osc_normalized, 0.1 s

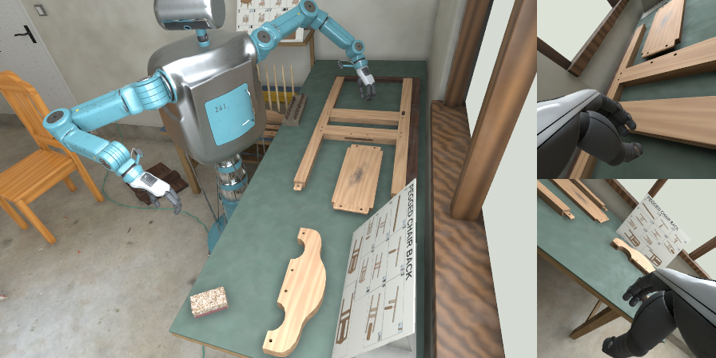R 292 -401 167, 0 0 -100, 91 42 0, 64, tips 15 7 124, 21 86 125, 5 86 125. L 282 643 84, 0 1 -100, -97 24 0, 20, tips 15 -29 125, 24 -65 126, 7 -65 125. Base. Camera 1137 -593 896, -62 44 -65, 66 74 -13

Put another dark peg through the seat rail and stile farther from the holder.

[0.000, 0.000, 0.000, 0.000, 0.000, 0.000, -0.34, 0.000, 0.000, 0.000, 0.000, 0.000, 0.000, 0.000, 0.000, 0.000, -0.169, -0.050, 0.001, 0.000, 0.003, -0.216, 0.57, 0.000, 0.000, 0.000, 0.000, 0.000, 0.000, 0.000, 0.000, 0.000, 0.000, 0.000, 0.000]
